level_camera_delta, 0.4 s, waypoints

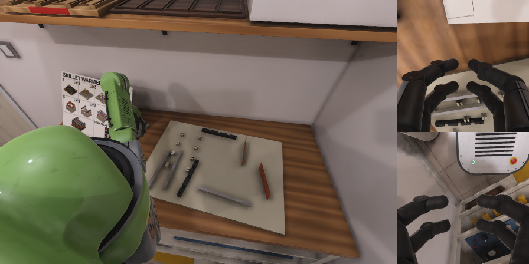R 238 832 -92, 1 100 0, -78 0 63, 34, tips 19 -25 130, 18 25 131, -18 25 131, -18 -25 130. L -275 608 569, 7 100 -5, 53 1 85, 12, tips 19 14 146, 18 -14 146, -18 -14 146, -18 14 146. Base. Head 39 46. Camera 1600, 0 72 70, 100 0 0

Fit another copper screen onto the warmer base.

R500500500500500500500t500500500i500500500m500500500r500500500 L656501500495530492501t500500500i500500500m500500500r500500500 B500500500 E499500
